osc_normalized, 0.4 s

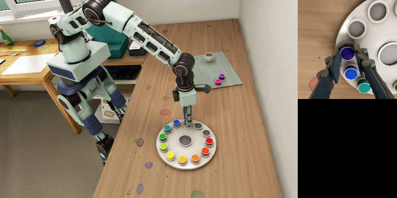R 655 -13 52, 1 0 -100, 63 -77 1, 28. Base. Camera 929 -554 745, -49 56 -67, 83 52 -17

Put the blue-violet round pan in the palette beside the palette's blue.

[0.000, 0.000, 0.000, 0.000, 0.000, 0.000, 0.37, 0.000, 0.000, 0.000]
